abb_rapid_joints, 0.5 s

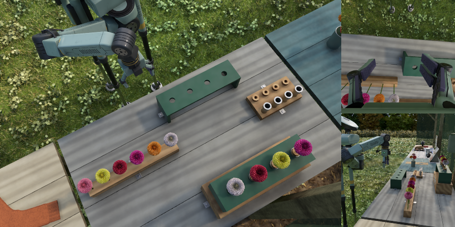R joints 92 110 -55 118 -52 107 -134, 521 -132 248, -1 3 -100, 11 99 3, 101. Torso joints 618. Base. Camera 1048 -328 1212, -31 19 -93, 63 78 -5
MoveAbsJ [91.8,110.5,-54.7,118.4,-51.6,107.2,-133.7], vmax, fine, tool0;
g_MoveTo 100.9;
Set_torso [618.2];
Set_base [0.0,0.0,0.0];

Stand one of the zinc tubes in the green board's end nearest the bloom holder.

MoveAbsJ [83.6,112.5,-60.1,114.4,-50.1,99.0,-110.5], vmax, fine, tool0;
g_MoveTo 43.8;
